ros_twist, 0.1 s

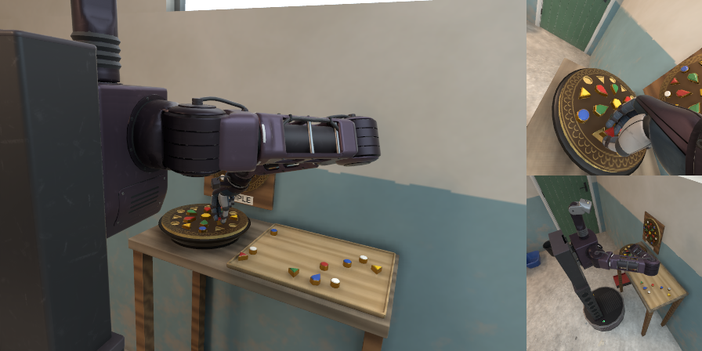R 397 -50 79, 0 -1 -100, 60 80 -1, 10, tips 13 28 104, 20 52 105, 5 51 105, -8 35 50, -18 34 46. Base. Camera -351 -411 422, 92 31 -25, 33 -94 7

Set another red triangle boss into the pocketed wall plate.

twist: {linear: {x: 0.001, y: 0.002, z: -0.024}, angular: {x: 0.00, y: 0.00, z: 0.00}}
gripper: {position: 0.000}
thumb: {thumb_x: 0.000, thumb_y: 0.000, thumb_z: 0.000}
index: {index_x: 0.000, index_y: 0.000, index_z: 0.000}
middle: {middle_x: 0.000, middle_y: 0.000, middle_z: 0.000}
ring: {ring_x: 0.000, ring_y: 0.000, ring_z: 0.000}
little: {little_x: 0.000, little_y: 0.000, little_z: 0.000}
cmd_vel: {linear: {x: 0.000, y: 0.000}, angular: {z: 0.00}}
